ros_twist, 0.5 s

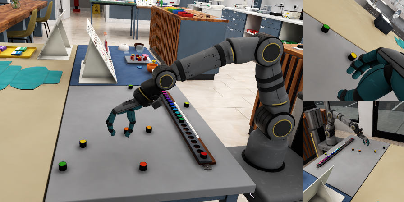R 581 -35 856, 11 13 -99, 95 -29 7, 30, tips 13 18 105, 20 61 105, 5 61 105. Base. Camera 700 678 1280, -26 -88 -40, -97 25 7

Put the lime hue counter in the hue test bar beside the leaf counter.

twist: {linear: {x: 0.199, y: 0.095, z: 0.000}, angular: {x: 0.10, y: -0.09, z: -0.04}}
gripper: {position: 0.030}
thumb: {thumb_x: 0.000, thumb_y: 0.000, thumb_z: 0.000}
index: {index_x: 0.000, index_y: 0.000, index_z: 0.000}
middle: {middle_x: 0.000, middle_y: 0.000, middle_z: 0.000}
cmd_vel: {linear: {x: 0.000, y: 0.000}, angular: {z: 0.000}}
